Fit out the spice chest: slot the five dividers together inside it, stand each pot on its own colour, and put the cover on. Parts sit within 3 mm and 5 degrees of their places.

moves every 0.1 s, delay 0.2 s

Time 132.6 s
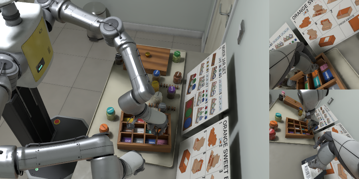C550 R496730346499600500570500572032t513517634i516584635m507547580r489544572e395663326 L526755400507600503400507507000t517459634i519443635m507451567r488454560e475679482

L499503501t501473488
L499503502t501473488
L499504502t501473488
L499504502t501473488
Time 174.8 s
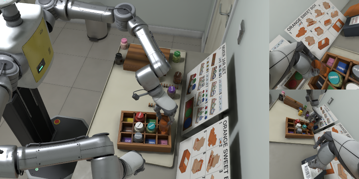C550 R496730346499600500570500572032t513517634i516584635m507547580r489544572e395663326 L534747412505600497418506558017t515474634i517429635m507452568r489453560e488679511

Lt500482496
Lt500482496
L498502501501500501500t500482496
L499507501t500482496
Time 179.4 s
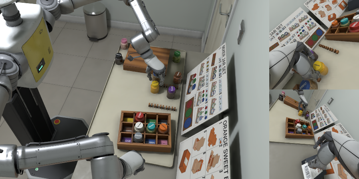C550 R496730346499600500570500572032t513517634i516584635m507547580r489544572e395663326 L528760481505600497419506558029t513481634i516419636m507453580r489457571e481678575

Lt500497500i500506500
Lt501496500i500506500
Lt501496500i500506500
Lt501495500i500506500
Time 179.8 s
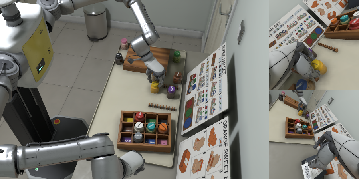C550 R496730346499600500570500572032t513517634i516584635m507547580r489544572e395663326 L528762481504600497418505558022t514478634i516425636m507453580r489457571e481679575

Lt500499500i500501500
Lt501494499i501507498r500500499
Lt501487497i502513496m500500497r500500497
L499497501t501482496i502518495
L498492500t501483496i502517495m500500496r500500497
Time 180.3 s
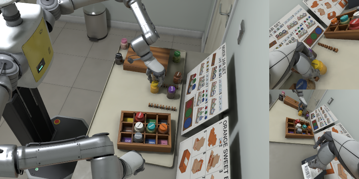C550 R496730346499600500570500572032t513517634i516584635m507547580r489544572e395663326 L528762481504600497418506558018t514476634i517428636m507453580r489457571e481679575

L496479497t501482496i502518495m500500497r500500497
L491468490t502482496i503517495m500500497r500500497
L480467473t502482496m500500497r500500497
L469473457t502482496m500500497r500499497
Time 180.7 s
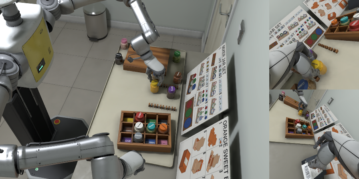C550 R496730346499600500570500572032t513517634i516584635m507547580r489544572e395663326 L527756480505600497418506557018t514475634i516429635m507453575r489457567e481675575

L464478447t501482496m500500497r500499497
L463481446t502482496m500500497r500499497
L463483447t502482496m500500497
L462486447t502482496m500499497r500499498
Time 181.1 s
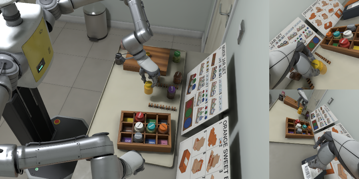C550 R496730346499600500570500572032t513517634i516584635m507547580r489544572e395663326 L515746462505600497418506557018t514475634i517429635m507453571r489456563e486671560

L462490447t502482496
L463495448t502482496m500499499r500498499
L471508460t502482496
L480517474t502482496
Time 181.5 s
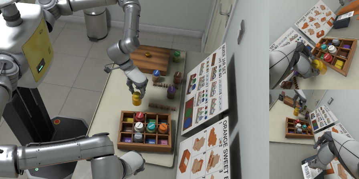C550 R496730346499600500570500572032t513517634i516584635m507547580r489544572e395663326 L500741439504600497418505557018t514475634i517429635m507452568r489455561e490670537

L490516489499501500500t502482496
L496508498t502482496
Lt502482496
Lt502482496
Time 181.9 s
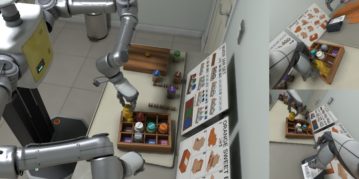C550 R496730346499600500570500572032t513517634i516584635m507547580r489544572e395663326 L493747429504600497419505558018t514475634i517429635m507452568r489453560e490674528

L499499501t502482495
Lt502482495
Lt502482496
Lt502482496
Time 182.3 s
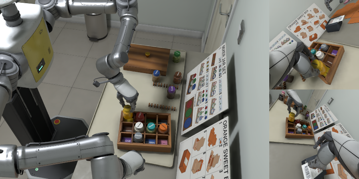C550 R496730346499600500570500572032t513517634i516584635m507547580r489544572e395663326 L493747429504600496419506558018t514475634i517429635m507452568r489453560e490674528

L499501501t502482496
L500505501500500501500t502482496
L500511500t502482496
L500517501t502482496
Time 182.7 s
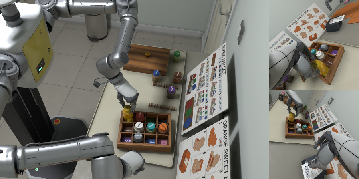C550 R496730346499600500570500572032t513517634i516584635m507547580r489544572e395663326 L493748429504600496419505558018t514475634i517429635m507452568r489453560e490675528

L500519501
L500519502
L499516502
L499511501
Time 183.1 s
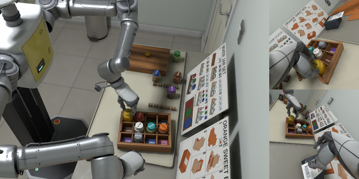C550 R496730346499600500570500572032t513517634i516584635m507547580r489544572e395663326 L493756429503600497419505558018t514475634i517429635m507452568r489453560e490680527

L499505501
L498502501
hold
L499499501
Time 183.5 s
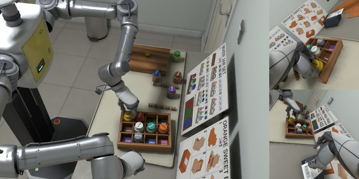C550 R496730346499600500570500572032t513517634i516584635m507547580r489544572e395663326 L493760429503600497419505558018t514475634i517429635m507452568r489453560e490682527

hold
Lt501491498i501509498
L499500502t500499500i500501500
Lt500501500i500499500
L499500501
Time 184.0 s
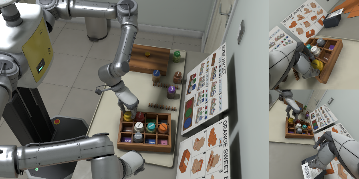C550 R496730346499600500570500572032t513517634i516584635m507547580r489544572e395663326 L493760429503600497419505558019t514476634i517429636m507452568r489453560e490682527

L499499501t500501500i500499500
L499498501
L499492501t499505500i500495500m500500501
L499483501t499507500i500490500m500501506r500502505
L505479506500499500500t499508500i500488500
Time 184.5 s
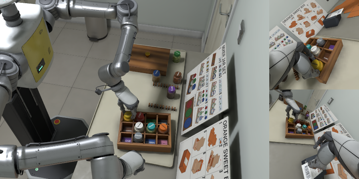C550 R496730346499600500570500572032t513517634i516584635m507547580r489544572e395663326 L493760429503600497419505558022t514477634i517427636m507452568r489453560e490682527

L516481514500497500500t499504500m500500507r500501506
L531487525500496500500t500501500m500500506r500501506
L543492534500494500500i499499500m500500505r500501505
L549496539500493499500m500500503r500501504
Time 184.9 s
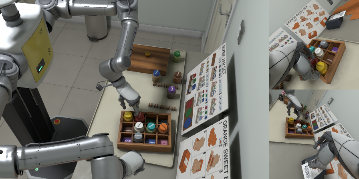C550 R496730346499600500570500572032t513517634i516584635m507547580r489544572e395663326 L498752432504600497417505556035t513485634i517415636m507453575r489455566e490677533

L551498540500493499500m500500502
L550499539500493499500
L551499539500493500500
L551501540500493499500
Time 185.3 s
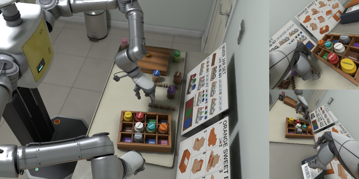C550 R496730346499600500570500572032t513517634i516584635m507547580r489544572e395663326 L519751448505600497412505548035t513485634i516414636m507453580r489456571e489675547

L551503540499493499500
L545506537499494499500
L538508531500495499500
L526508521500496499500
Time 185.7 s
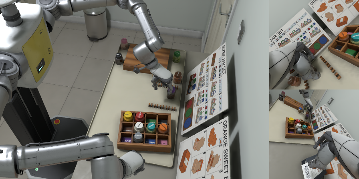C550 R496730346499600500570500572032t513517634i516584635m507547580r489544572e395663326 L540752464505600497408506539035t513484634i516414636m507453580r489456571e488677556

L512505510
L502502503
hold
hold
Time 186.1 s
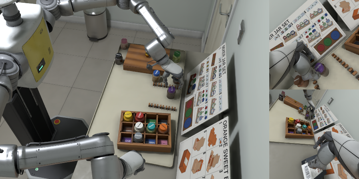C550 R496730346499600500570500572032t513517634i516584635m507547580r489544572e395663326 L550755471505600498406506535035t513484634i516414636m507453580r489456571e487679557

hold
hold
L498506502t500498500i500504500
L497513502t500496500i500506500
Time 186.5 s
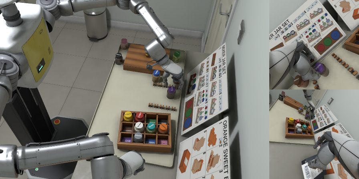C550 R496730346499600500570500572032t513517634i516584635m507547580r489544572e395663326 L550755471506600498406506535035t513484634i516414636m507453580r489456571e487679557

L497515502i500506500
L499512502t500496500i500507500
L499507502t500496500i500507500
L499503501i500507500
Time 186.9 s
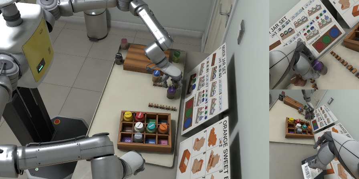C550 R496730346499600500570500572032t513517634i516584635m507547580r489544572e395663326 L549761472506600498407506535028t513481634i516421636m507453580r489456571e487682557

L499500501500500500500t501496500i500507500
Lt501495500i501507500
Lt501495500
Lt500497499i500506498
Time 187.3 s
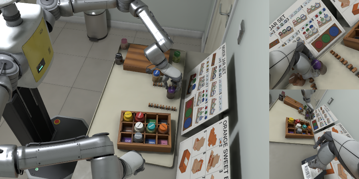C550 R496730346499600500570500572032t513517634i516584635m507547580r489544572e395663326 L549762472506600498406506535020t514477634i516428636m507453580r489456571e487683557

Lt501490498i501512497m500500498r500500498
Lt501483496i502517494m500500496r500500497
L499497501t502480495i503518494r500500497
L498491500t502480495i503518494m500500497r500500497
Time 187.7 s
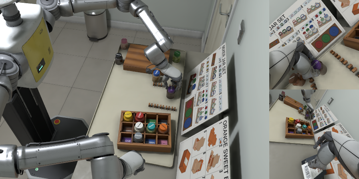C550 R496730346499600500570500572032t513517634i516584635m507547580r489544572e395663326 L549762472506600498406506535019t514477634i516430636m507453578r489456569e487683557

L496476497t502480496m500500497r500500497
L491463492500501500500t502481496m500500497r500500497
L478460477500503500500t502481496m500500497r500500497
L466465462500504500500t502481496m500500497r500499497
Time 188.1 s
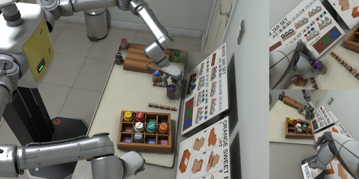C550 R496730346499600500570500572032t513517634i516584635m507547580r489544572e395663326 L548753470506600498407506535018t514476634i516431635m507453574r489456566e487678557

L458473451500505500500t502481496m500500497r500499497
L457480449501506500500t502481496m500500497r500499497
L456486449501506500500t502481496m500500497
L455489449500505501500t502481496m500499497r500499498
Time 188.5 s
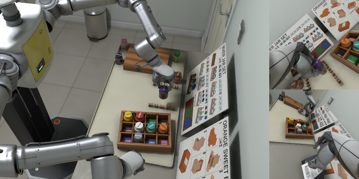C550 R496730345499600500570500572032t513517634i516584635m507547580r489544572e395663326 L532742451506600498409506542018t514476634i516431635m507453571r489455562e489671547

L454492449499506501500t502481496r499498499
L454493448499506500500t502481496
L455495448500506500500t502480496
L455497448500506500500t502480496
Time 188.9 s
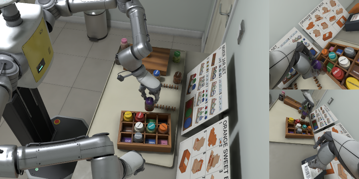C550 R496730346499600500570500572032t513517634i516584635m507547580r489544572e395663326 L514739429505600497413506549019t514476634i516431635m507452568r489453560e490669529

L455501448500506500500t502481496
L457505451499505500500t502481496
L467516464499504500500t502481496
L480524480t502481496
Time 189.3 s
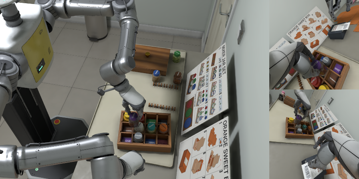C550 R496730346499600500570500572032t513517634i516584635m507547580r489544572e395663326 L496739407505600497417506556019t514476634i516431635m507452568r488453560e486669507

L492520493t502481496
L498508500499501500500t502481496
L499501502t502481496
Lt502481496
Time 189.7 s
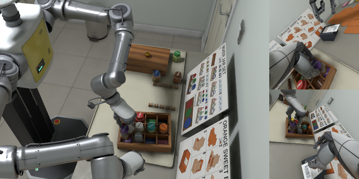C550 R496730346499600500570500572032t513517634i516584635m507547580r489544572e395663326 L491747401505600497419506558019t514476634i516431635m507452568r488453560e485674501

Lt502481495
Lt502481495
L500500501t502481496
L501504501501500502500t502481496
